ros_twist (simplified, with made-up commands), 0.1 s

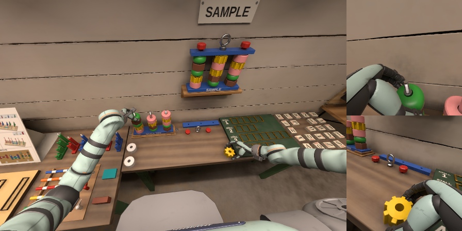R 339 -355 19, -6 57 -82, 100 10 0, 54, tips 13 5 105, 18 72 105, 3 72 105. L 536 158 155, 33 -48 -82, -82 -57 0, 48, tips 13 -7 105, 18 -68 106, 3 -68 105. Base. Head -6 46. Camera 89 -10 633, 67 -7 -74, -10 -99 0

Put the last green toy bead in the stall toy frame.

right_twist: {linear: {x: 0.000, y: 0.000, z: 0.000}, angular: {x: 0.00, y: 0.00, z: 0.00}}
right_gripper: {position: 0.046}
right_thumb: {thumb_x: 0.000, thumb_y: 0.010, thumb_z: 0.000}
right_index: {index_x: 0.000, index_y: -0.011, index_z: 0.000}
right_middle: {middle_x: 0.000, middle_y: -0.012, middle_z: 0.000}
left_twist: {linear: {x: 0.000, y: 0.000, z: 0.000}, angular: {x: 0.00, y: 0.00, z: 0.00}}
left_gripper: {position: 0.050}
left_thumb: {thumb_x: 0.003, thumb_y: 0.020, thumb_z: 0.000}
left_index: {index_x: 0.000, index_y: 0.000, index_z: 0.000}
left_middle: {middle_x: 0.000, middle_y: 0.000, middle_z: 0.000}
cmd_vel: {linear: {x: 0.000, y: 0.000}, angular: {z: 0.00}}
head: {pan: 0.00, tilt: 0.00}
